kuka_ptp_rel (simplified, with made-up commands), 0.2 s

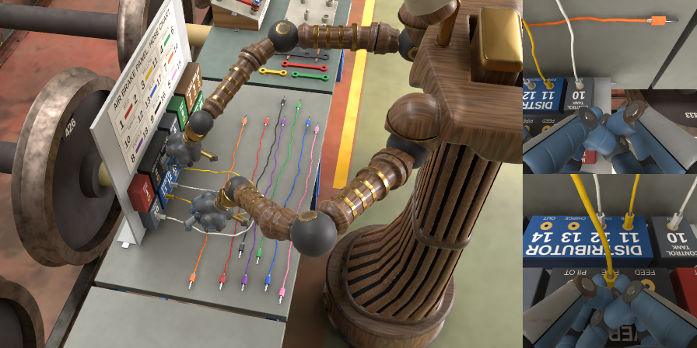R joints -2 94 -113 65 73 -60 31, 884 152 205, 50 1 -87, 60 71 36, 0, tips 0 28 134, -29 2 101, 7 14 172, -12 -7 172. L joints 66 102 -117 119 48 -44 31, 720 384 199, 57 0 -82, -58 71 -40, 0, tips 0 -28 134, -29 -2 101, 0 -27 179, -27 0 179. Torso joints 435. Base. Camera 222 1337 1705, 17 -62 -77, -98 -22 -4

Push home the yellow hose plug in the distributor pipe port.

R: PTP_REL {A1 -0.32, A2 -0.21, A3 0.06, A4 -0.61, A5 0.05, A6 0.03, A7 -0.29}
